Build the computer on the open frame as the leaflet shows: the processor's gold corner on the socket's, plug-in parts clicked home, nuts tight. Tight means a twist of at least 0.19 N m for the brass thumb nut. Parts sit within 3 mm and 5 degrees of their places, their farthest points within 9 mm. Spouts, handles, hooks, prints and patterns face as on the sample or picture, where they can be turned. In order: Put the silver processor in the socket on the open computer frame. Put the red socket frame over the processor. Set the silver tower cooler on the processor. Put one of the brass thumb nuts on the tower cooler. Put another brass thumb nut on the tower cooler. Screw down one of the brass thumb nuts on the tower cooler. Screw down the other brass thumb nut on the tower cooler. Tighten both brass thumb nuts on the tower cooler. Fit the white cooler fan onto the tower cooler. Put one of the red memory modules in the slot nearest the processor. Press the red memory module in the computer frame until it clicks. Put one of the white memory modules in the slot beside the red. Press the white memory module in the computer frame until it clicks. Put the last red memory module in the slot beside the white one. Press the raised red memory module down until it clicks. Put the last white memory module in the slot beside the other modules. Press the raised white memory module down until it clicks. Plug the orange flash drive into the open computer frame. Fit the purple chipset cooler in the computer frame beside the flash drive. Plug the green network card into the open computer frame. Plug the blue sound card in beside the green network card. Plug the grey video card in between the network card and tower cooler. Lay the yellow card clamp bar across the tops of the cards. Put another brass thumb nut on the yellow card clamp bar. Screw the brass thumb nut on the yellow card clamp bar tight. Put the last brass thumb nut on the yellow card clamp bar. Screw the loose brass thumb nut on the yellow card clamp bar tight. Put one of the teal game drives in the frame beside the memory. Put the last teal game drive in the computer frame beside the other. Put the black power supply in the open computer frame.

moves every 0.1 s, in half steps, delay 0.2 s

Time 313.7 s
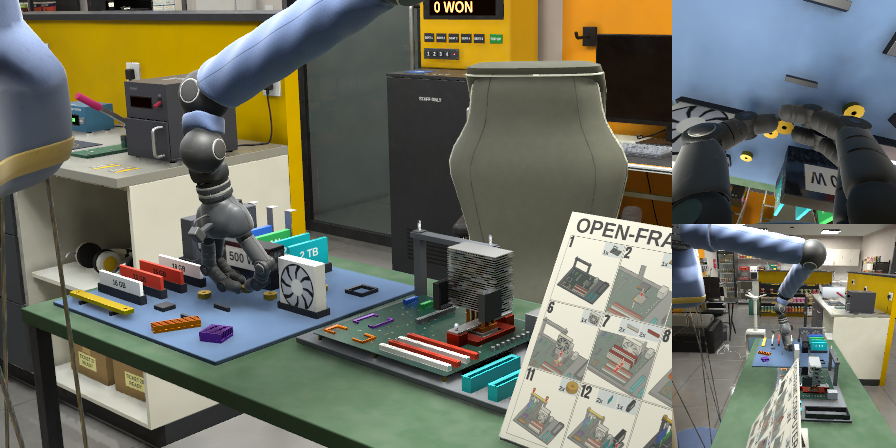C513 R453638686520597512421509560007t500482659i515503657m485520661e524499639

R546484397500502500500i500499500m500489495e562490416
R547484396e562488409
R549484397e561490401
R552482399e561488391
R558484401500502500500e557486378
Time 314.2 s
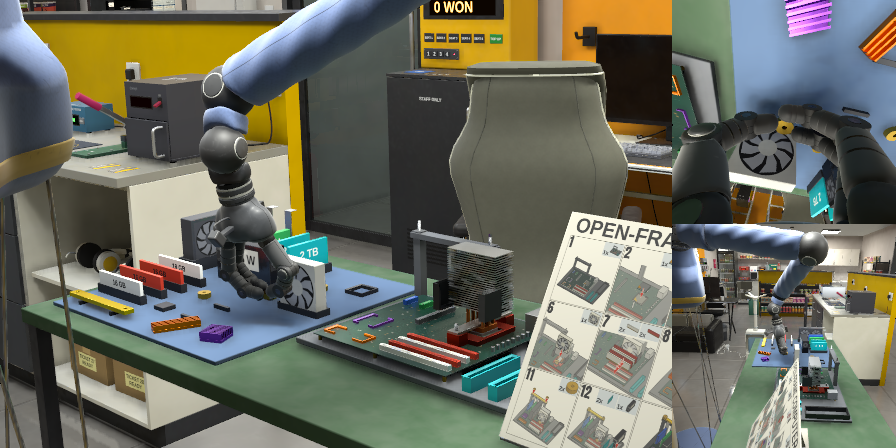C513 R465634661520597513421508561007t500482659i515503657m485520661e539496618

R563484405
R571486413500502500500
R580488422498502499500
R589490434e539476340
R591490443501502498500e529474335
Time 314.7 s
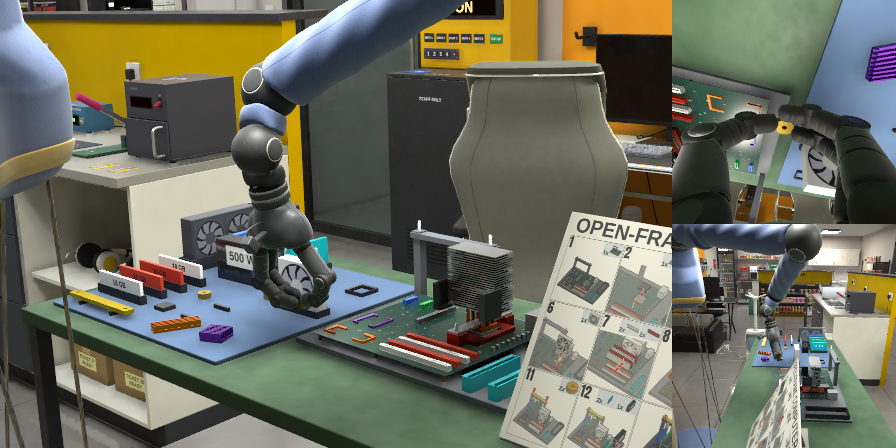C513 R483630637520597513422507562007t500482659i515502657m485520661e553492583

R597490452501502498500e517480336
R602490456e509482340
R606488461e500488341
R604488463e490494351
R602488463
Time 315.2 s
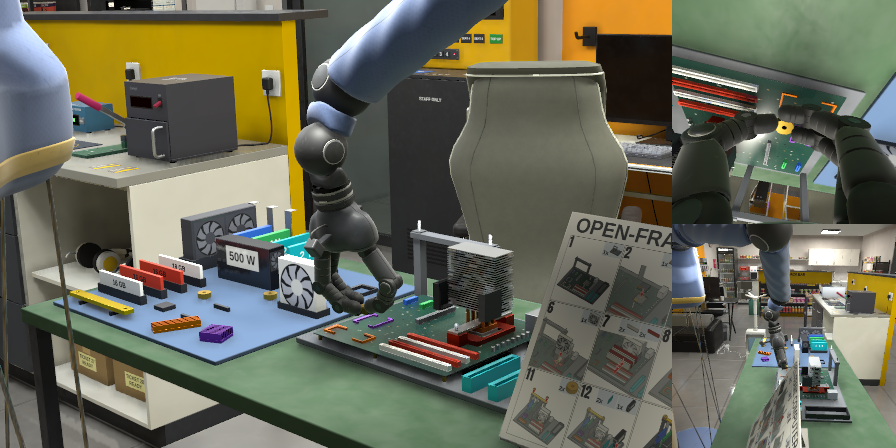C513 R506629624520597513422508563007t500482659i515502657m485520661e557488550

R588490468
R572492476
R556494482
R530496490
R509496494
